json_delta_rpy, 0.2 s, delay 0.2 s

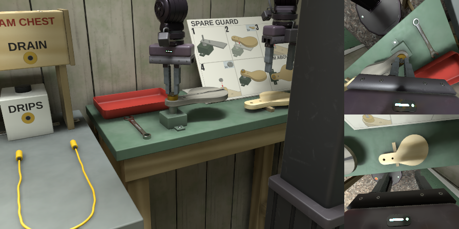R 331 -276 137, 0 0 -100, 1 -100 0, 70. L 361 59 103, 0 0 -100, 65 76 0, 12. Base. Camera -378 377 330, 86 -37 -35, -40 -92 -2

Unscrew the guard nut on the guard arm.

{"left": {"position": {"x": 0.0, "y": 0.1, "z": 0.3}, "rotation": {"roll": 0.0, "pitch": 0.0, "yaw": 23.0}, "grip": 0.00}}
